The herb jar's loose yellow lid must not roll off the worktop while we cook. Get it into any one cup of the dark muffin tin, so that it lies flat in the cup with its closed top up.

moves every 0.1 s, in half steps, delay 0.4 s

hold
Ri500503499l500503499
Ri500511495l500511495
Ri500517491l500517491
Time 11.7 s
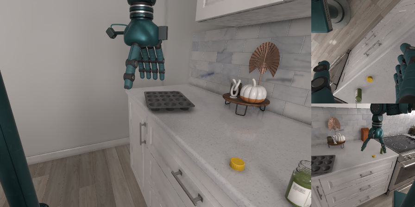C519 R491521362500600500536500593126t500424645i535574647m512574647r488574647l465574647

Ri500521487l500521487
Ri500517489l500517489
Ri500511492l500511492
Ri500507494l500507494
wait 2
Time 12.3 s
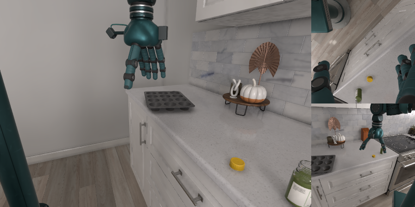C519 R491521362500600500536500593126t500424645i535589639m512574647r488574647l465589639

R510506497500498500500t500504500m500496500r500496500
R526514493500494500500t500507500m500493500r500493500
R550528488500490500500t500510500m500490500r500490500
R568538485500486500500t500510500m500490500r500490500
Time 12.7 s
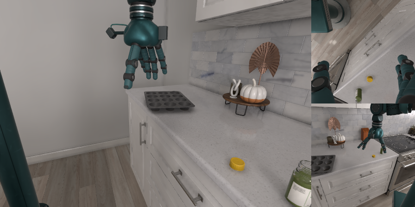C519 R491521362500600500536500593126t500424644i535601630m512574647r488574647l465601630

R583548482500484500500t500510499m500490499r500490499
R594552477500482500500t500508499m500490499r500490499
R602560474500482500500t500507500m500489500r500489500
R602560474500482497500t500506499m500489500r500489500
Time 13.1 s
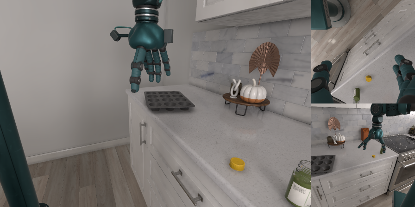C519 R496524361500600500533500594118t500430645i535602629m512566647r488566647l465602629

R605562473500482497500t500507500m500489498r500489498
R604562475500482497500t500508500m500489493r500489493
R604564475500482500500t500509500m500489489r500489489
R601564475500482500500t500510499m500489487r500489487
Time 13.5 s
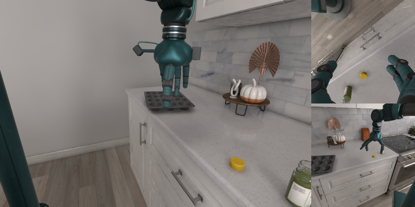C519 R514534357499600500521500598096t500440645i535602629m512553646r488553646l465602629

R601566475500482500500t500511495m500496493r500496493
R597566477500482497500t500511492m500497495r500497495
R587564480500484497500t500510489
R572558483500488497500t500507491
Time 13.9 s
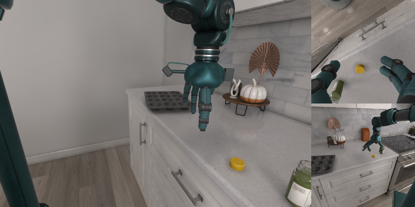C519 R534546352499600500509500600074t500446645i535602629m512538640r488538640l465602629

R548546487501492498500t500504493
R532534492t500503494
R515520497t500502496m500501500r500501500
Rt500502501i500499501m500498499r500498499l500499501
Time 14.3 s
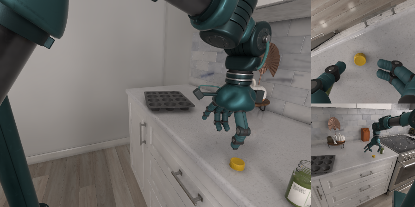C519 R554559347499600500497500600054t500459639i535602629m512532631r488532631l465602629

Rt500500501i500501500m500500499r500500499l500501500
R500500500t500501500i500500501m500499499r500499499l500500501
Rt500501498m500501500r500501500
R500504500i500499501l500499501
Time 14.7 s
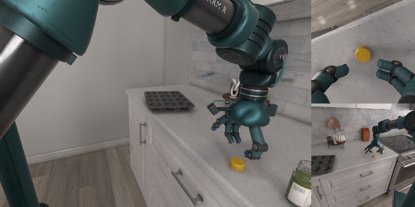C519 R561567345499600500493500600048t500465629i535602629m512532631r488532631l465602629

R500518500t500500499
R499536502i500501499l500501499
R499546502
R499546502
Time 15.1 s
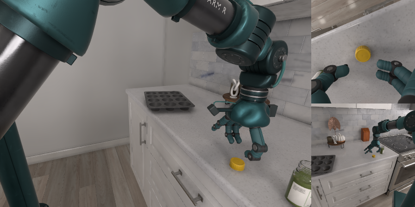C519 R561567345500600500493500600047t500466629i535603629m512531630r488531630l465603629

R500536500i500502498l500502498
R500524500
R500512500
hold
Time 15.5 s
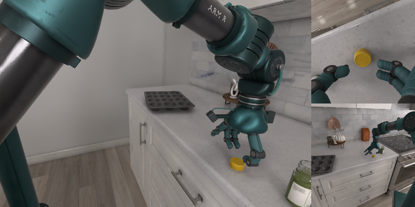C519 R561573346500600500493500600047t500466628i535601630m512531630r488531630l465601630

hold
Ri500502498l500502498
Rt500503500m500497500r500497500
Rt500504500m500495500r500495500
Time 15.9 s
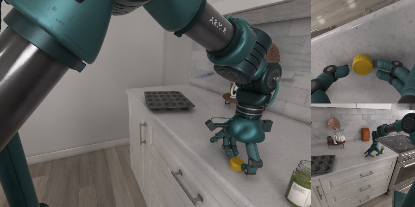C519 R561578346500600500493500600047t500466628i535601631m512531630r488531630l465601631

Ri500502498l500502498
Rt500506500m500495500r500495500
Rm500495500r500495500
Rm500495500r500495500
Rt500503500m500495501r500495501
Rt500503500m500496501r500496501
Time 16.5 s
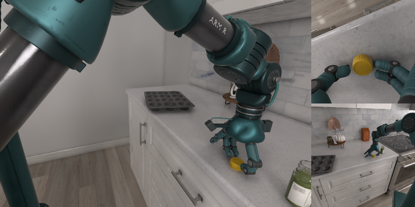C519 R561578346500600500493500600041t500469628i535600631m512528630r488528630l465601631

Rt500499499m500499500r500501500
Rt500501499i500501499m500499499r500499499l500501499
Rt500503498i500498501m500497498r500497498l500498501
Ri500496504l500496504
